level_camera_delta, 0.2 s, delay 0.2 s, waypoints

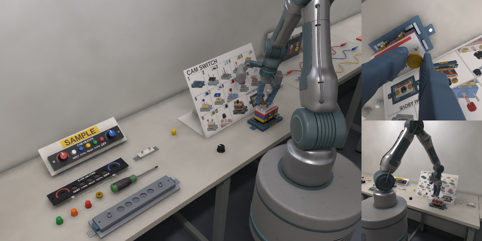R 341 842 1285, -10 100 1, -99 -10 7, 23. Base. Camera 956, 0 59 81, 100 0 0

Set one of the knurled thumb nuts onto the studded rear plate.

R499514490500500500492 B500500500
